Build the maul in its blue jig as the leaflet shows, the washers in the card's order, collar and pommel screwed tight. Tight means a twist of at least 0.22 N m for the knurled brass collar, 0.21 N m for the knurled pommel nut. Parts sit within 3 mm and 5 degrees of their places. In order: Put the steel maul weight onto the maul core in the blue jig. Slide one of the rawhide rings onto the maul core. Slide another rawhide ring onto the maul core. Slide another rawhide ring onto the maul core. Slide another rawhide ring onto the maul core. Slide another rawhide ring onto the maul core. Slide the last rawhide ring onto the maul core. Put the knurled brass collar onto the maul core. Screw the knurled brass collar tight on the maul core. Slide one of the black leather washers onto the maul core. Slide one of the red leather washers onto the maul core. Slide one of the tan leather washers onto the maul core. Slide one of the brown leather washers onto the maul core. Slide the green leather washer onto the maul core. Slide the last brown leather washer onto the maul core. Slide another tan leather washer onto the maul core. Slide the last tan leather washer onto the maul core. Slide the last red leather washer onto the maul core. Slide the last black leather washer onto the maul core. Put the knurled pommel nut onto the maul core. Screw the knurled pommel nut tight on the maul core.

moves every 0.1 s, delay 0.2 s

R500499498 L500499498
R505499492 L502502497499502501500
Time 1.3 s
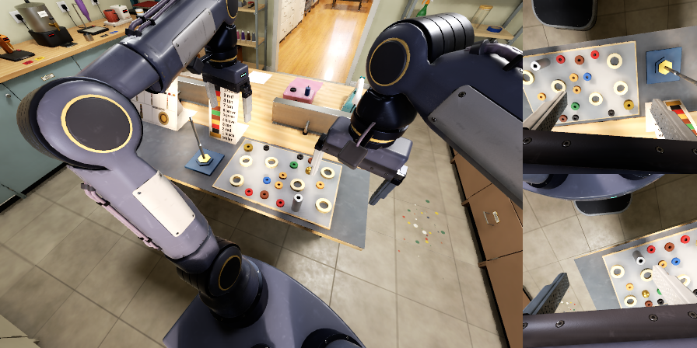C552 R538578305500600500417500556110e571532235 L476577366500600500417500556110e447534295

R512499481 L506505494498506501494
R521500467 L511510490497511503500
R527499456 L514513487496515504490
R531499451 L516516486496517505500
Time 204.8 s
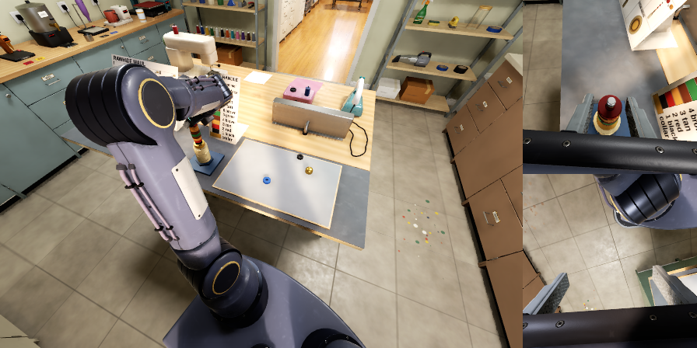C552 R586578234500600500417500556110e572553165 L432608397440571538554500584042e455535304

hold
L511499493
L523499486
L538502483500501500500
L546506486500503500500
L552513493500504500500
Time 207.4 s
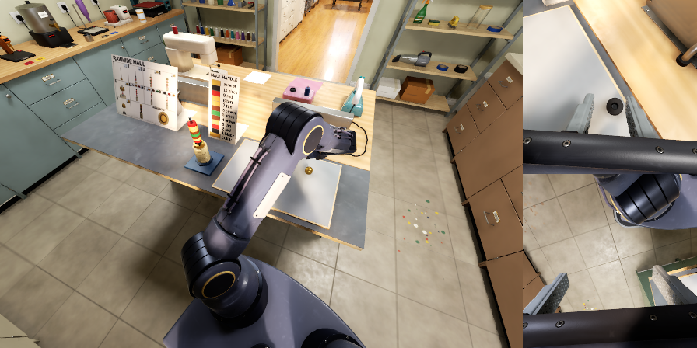C552 R586578234500600500417500556110e571553165 L541647400458571556581501559043e515561326

L499499500
L499499500500501499506
hold
L498499500500500500500
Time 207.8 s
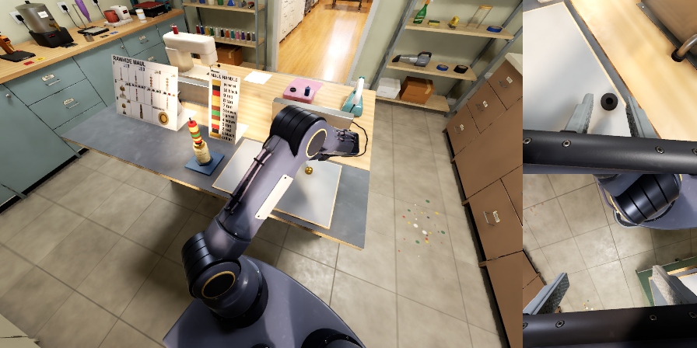C552 R586578234500600500417500556110e572553165 L543648400459571557581500558039e516562326

hold
hold
hold
hold
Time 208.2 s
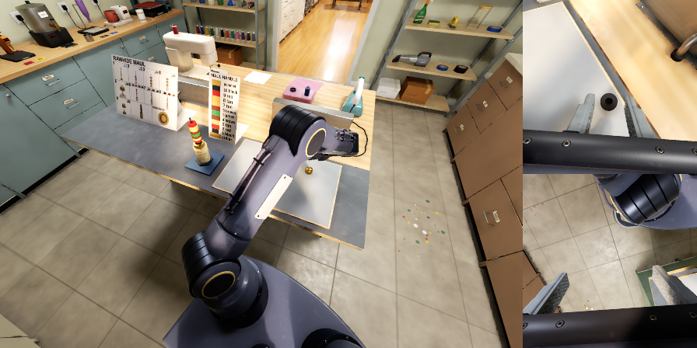C552 R586578234500600500417500556110e571553165 L543648400459571557581500558039e516562326

L496505503
L494510507500500500504
L492516510
L493518509500500500496
L494518505
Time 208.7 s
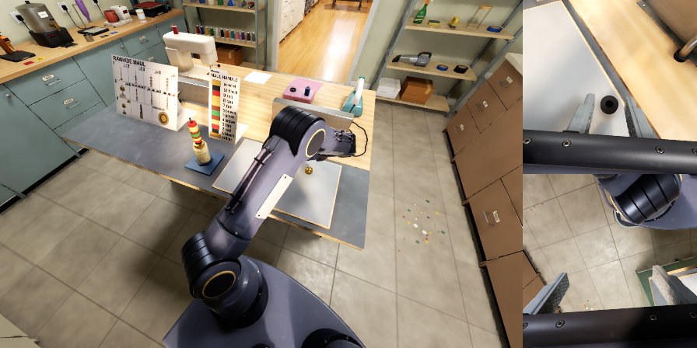C552 R586578234500600500417500556110e572553165 L542651402459571557581500558039e516563327

L497515502
L499509500
L499503500
hold
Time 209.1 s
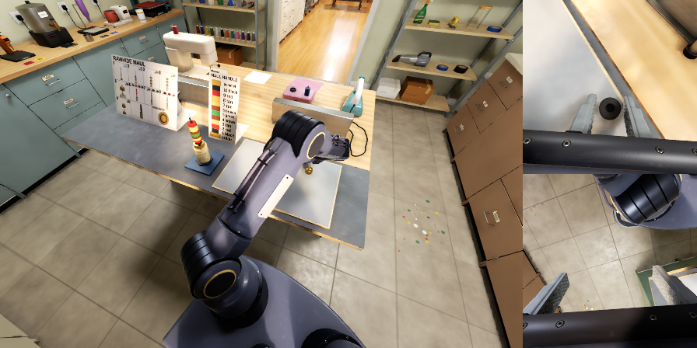C552 R586578234500600500417500556110e572553165 L540658404459571557581500558035e518567330

L499500499500500500465
hold
hold
hold
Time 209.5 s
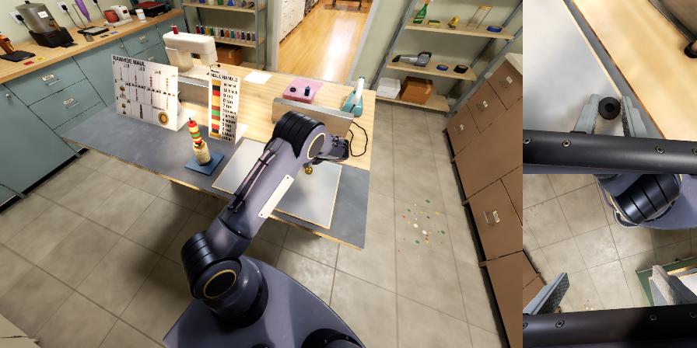C552 R586578234500600500417500556110e572553165 L540658404459571557581500558028e518568330

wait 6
L497488499
L493476499
L479467499500498499500
L463467498500496500500
L453469498500495500500
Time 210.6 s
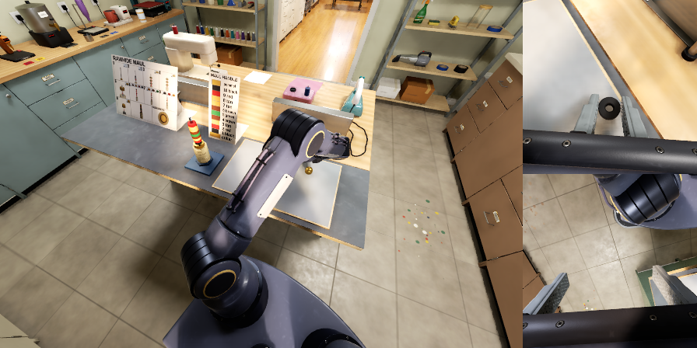C552 R586578234500600500417500556110e571553165 L539654404459571557581500558028e516565329

L450470498500495500500
L450472497500495500500
L449472497500494501500
L450473497500494500500
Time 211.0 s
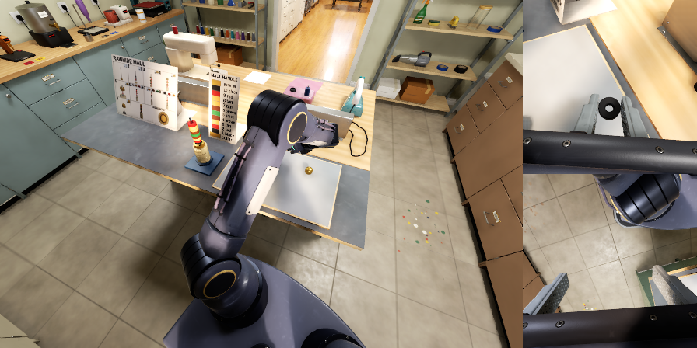C552 R586578234500600500417500556110e572553165 L523641403456571555578500563028e504553326

L451473497500495500500
L449471497500495500500
L449471497500495500500
L450472497500495500500
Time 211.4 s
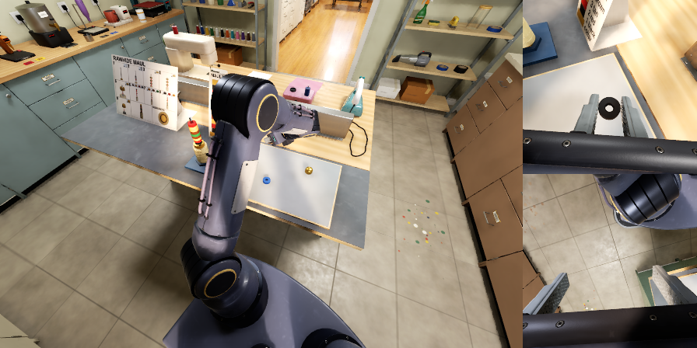C552 R586578234500600500417500556110e572553165 L502630402452571552573500568028e490544321

L450472497500495501500
L450473496500495501500
L451473496500495500500
L451473497500495500500
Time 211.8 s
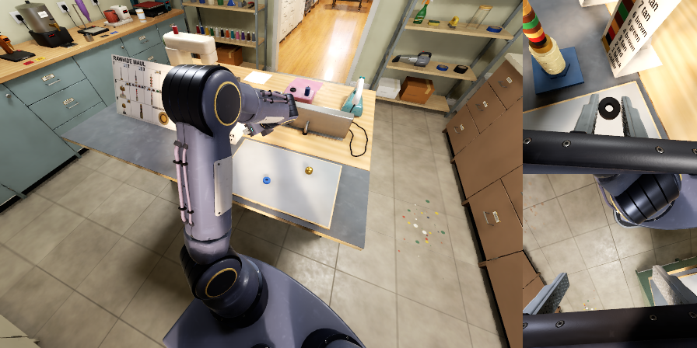C552 R586578234500600500417500556110e572553165 L482618401449571548568500573028e475538315

L451472497500494500500
L451472497500494500500
L450473496500495500500
L449478497500495500500
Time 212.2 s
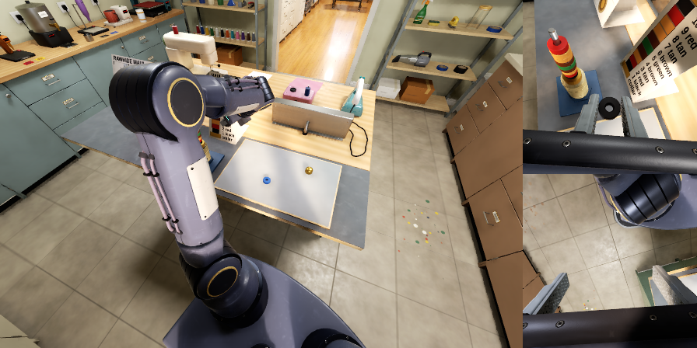C552 R586578234500600500417500556110e572553165 L462607399445571544563500578028e463535308

L448483497500495501500
L456491497501496501500
L466497497501497500500
L482500498500498500500
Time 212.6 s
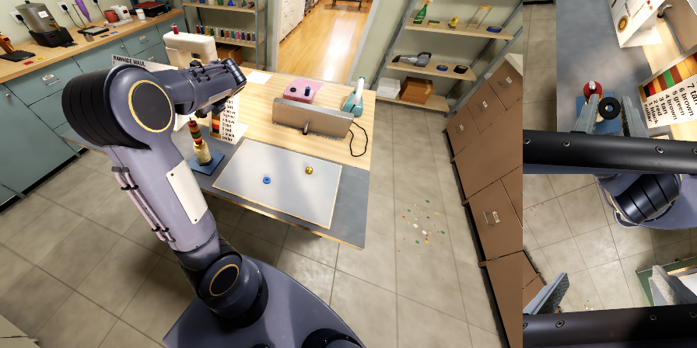C552 R586578234500600500417500556110e572553165 L438598398442571539556500583028e453534301

hold
hold
L500500500
hold
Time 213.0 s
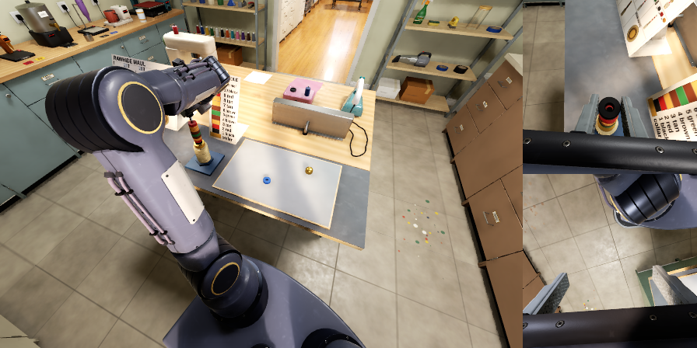C552 R586578234500600500417500556110e572553165 L432598397441571538554500584028e453534301

L500501500
L500503500
L500508500
L500512499
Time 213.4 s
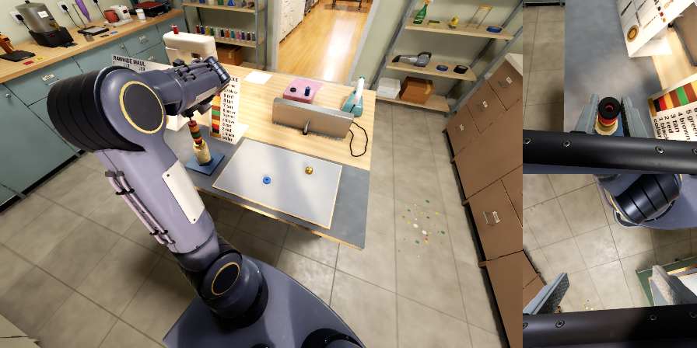C552 R586578234500600500417500556110e572553165 L432598397441571538554500584028e453534301

L500516499
L500517499500500500515
L500511500500500500512
L500504499
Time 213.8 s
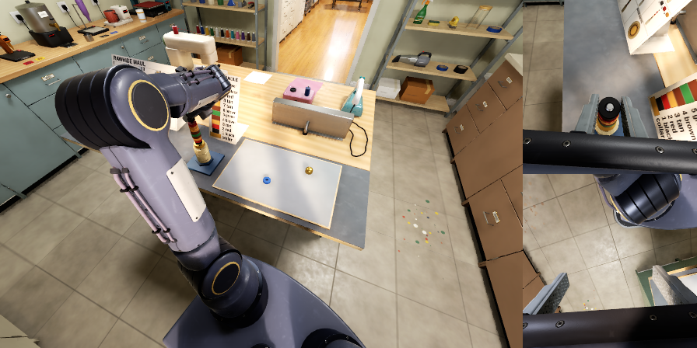C552 R586578234500600500417500556110e572553165 L432604397441571538554500584028e454535302

hold
hold
hold
hold
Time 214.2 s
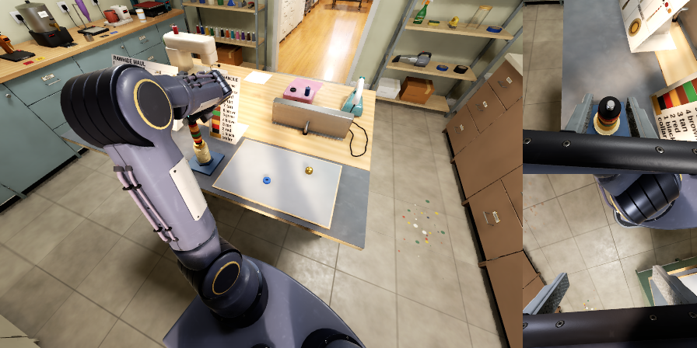C552 R586578234500600500417500556110e572553165 L432606397440571538554500584041e455535303

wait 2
L511499493
L524498485500499499500
L537501480499495498500
L543507480498490496500
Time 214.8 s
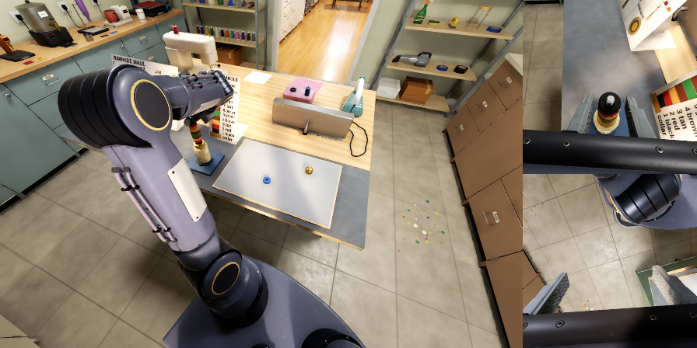C552 R586578234500600500417500556110e572553165 L435606396441571538554500584040e454535303

L543513486497486494500
L540515491496483493500
L538517494496482492500
L537517494497482492500
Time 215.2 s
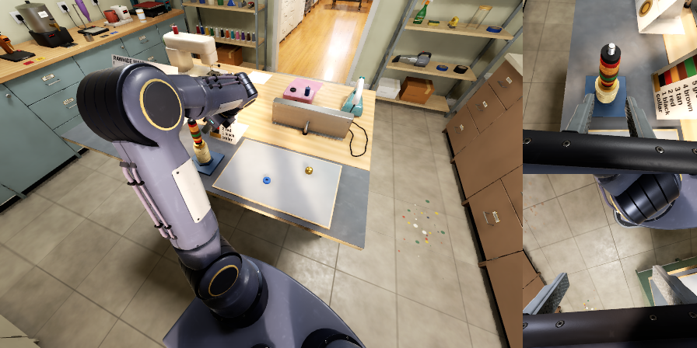C552 R586578234500600500417500556110e572553165 L452609389441576527541499591040e458535305

L537516494498483492500
L538516494498482492500
L538516494499482492500
L538517494500483492504
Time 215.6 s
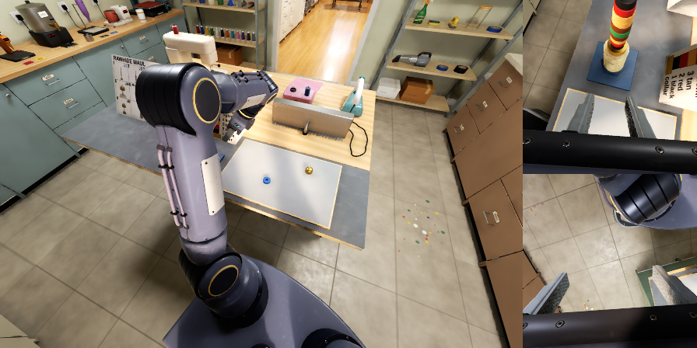C552 R586578234500600500417500556110e572553165 L468616387445583510517500599040e469538314

L538516494500483491500
L538516495500482491500
L538516496501482491500
L539516495502483492497
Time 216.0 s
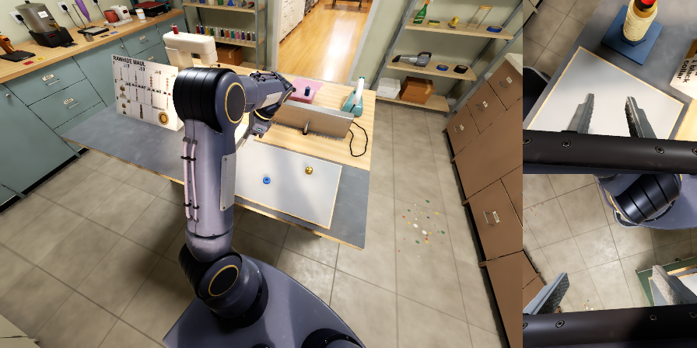C552 R586578234500600500417500556110e572553165 L483623385454589496491500600044e478542321

L538515495502483492500
L538515496502483492500
L538516496503482492500e517508505
L539516496504483492500
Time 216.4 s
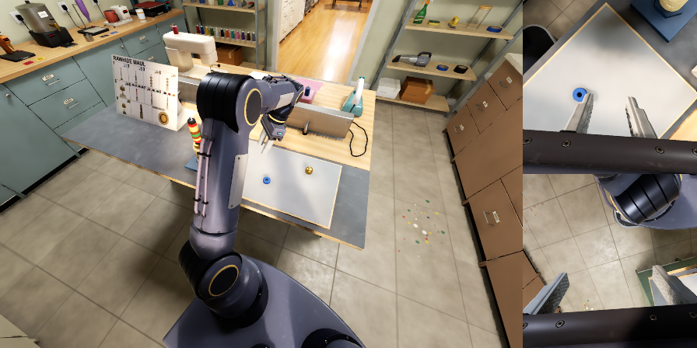C552 R586578234500600500417500556110e572553165 L500629384466593488467500594041e485546326

L539516497504483492500
L538515497504483492500
L539515497505482493500
L538515497506482493504
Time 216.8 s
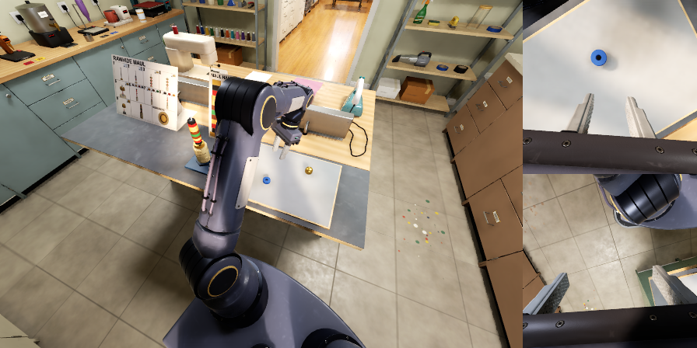C552 R586578234500600500417500556110e572553165 L516636383480597486444500583041e491549328

L538515498506482494500
L538515498506483494500
L538515498506483494500
L537515498507483494500
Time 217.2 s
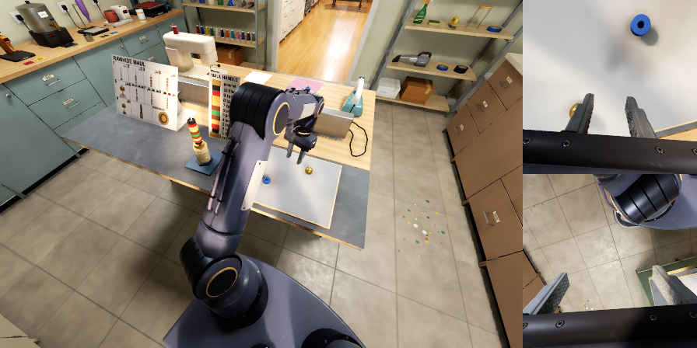C552 R586578234500600500417500556110e572553165 L532643382491599491425499566041e497552328

L530512499506486496500
L522509499505489497500
L512504500
L504501499501498499503
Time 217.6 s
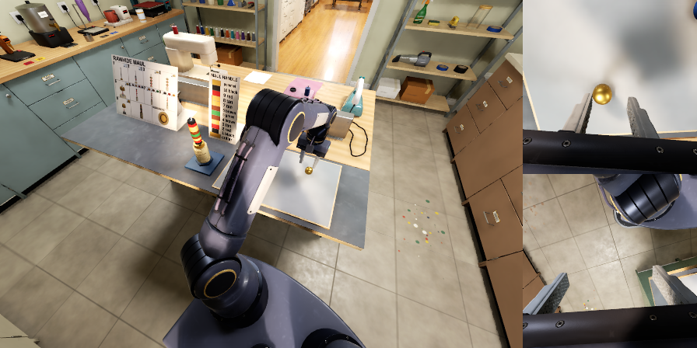C552 R586578234500600500417500556110e572553165 L546649382499600498412500548045e505555327

hold
hold
hold
L499499500500500500495
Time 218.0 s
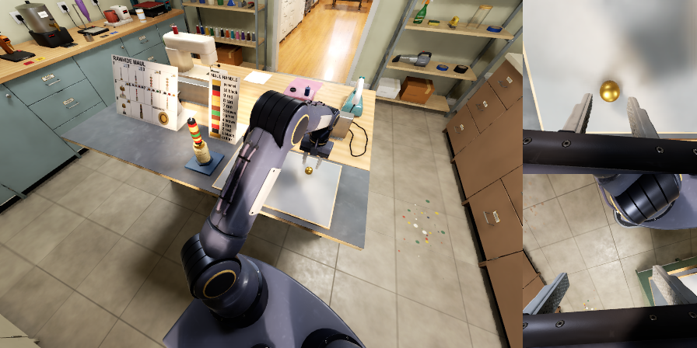C552 R586578234500600500417500556110e572553165 L549650382500600500411500545047e507555326

hold
hold
hold
L499510499
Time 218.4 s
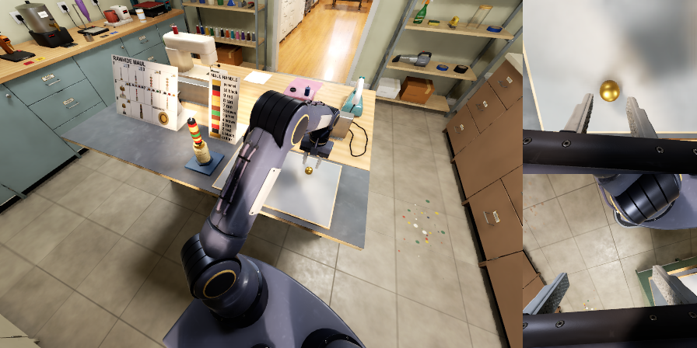C552 R586578234500600500417500556110e572553165 L549649382500600500411500545043e506555326

L500521499501500500495
L500526499
L500523499
L499513499
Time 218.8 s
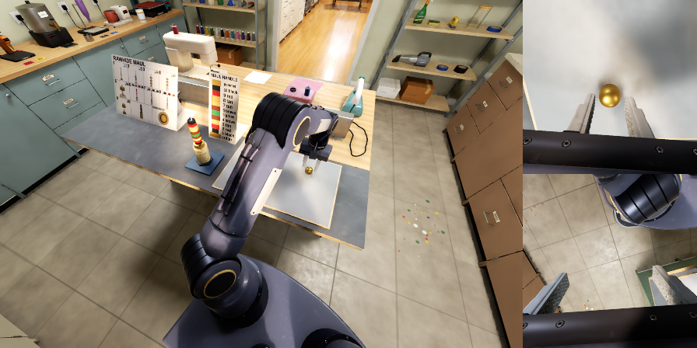C552 R586578234500600500417500556110e572553165 L549655382500600500411500545038e508557327

hold
hold
L499499500500500499462
hold
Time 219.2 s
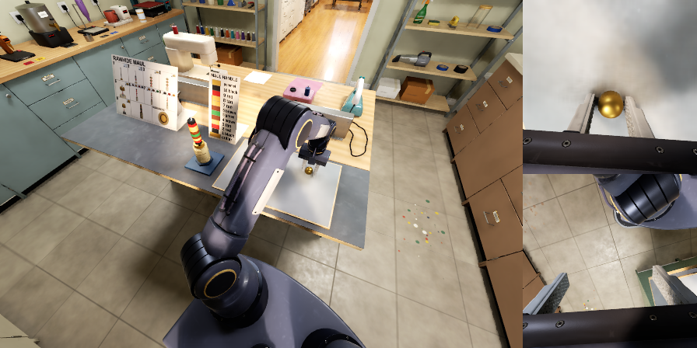C552 R586578234500600500417500556110e572553165 L549660382500600500411499545038e509559329

hold
hold
hold
hold
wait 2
